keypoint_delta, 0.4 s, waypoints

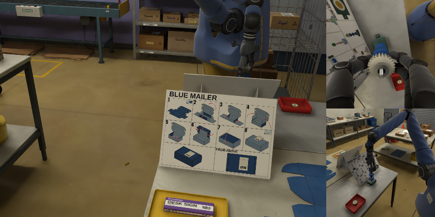R 425 569 1485, 0 100 1, 51 0 86, 40, tips 0 -32 176, 15 31 178, -15 31 178. Base. Camera 1529, 1 47 88, 100 -2 0

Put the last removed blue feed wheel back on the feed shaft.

R500500500495499492504499507t500495500i500505500m500505500 B500500500
